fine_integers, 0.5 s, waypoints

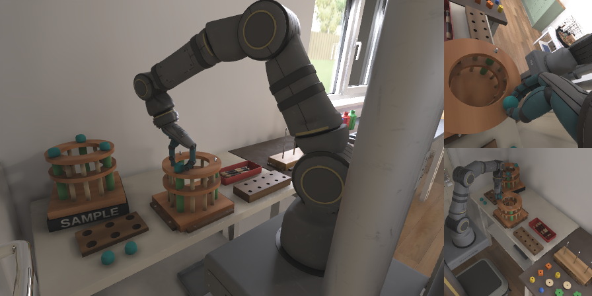R 414 97 171, 17 11 -98, -81 -54 -20, 19, tips 10 21 104, 20 53 105, 6 53 105. Base. Camera -122 392 442, 73 -60 -34, -62 -78 3
41361,9668,17073,-26092,13963,-1531,1886,999,2135,10400,1965,5277,10475,608,5285,10507,0,0,0

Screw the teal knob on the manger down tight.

41365,9608,17119,-26330,13509,-1522,2281,1023,1887,10427,1970,5458,10491,587,5440,10510,-4,-8,0
